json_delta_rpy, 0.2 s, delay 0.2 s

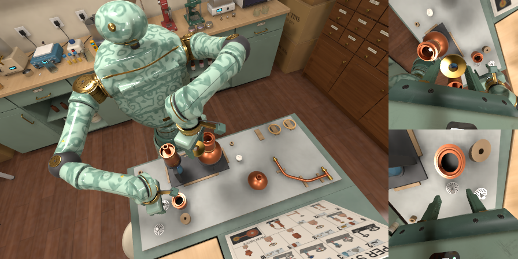R 545 -195 81, 1 0 -100, 98 -21 1, 60. L 509 14 289, 1 0 -100, 55 -83 0, 57. Base. Camera 779 -60 804, -54 16 -83, 47 88 -13

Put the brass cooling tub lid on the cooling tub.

{"left": {"position": {"x": -13.0, "y": -21.9, "z": 2.4}, "rotation": {"roll": -0.2, "pitch": 0.1, "yaw": 0.1}, "grip": 0.46}}
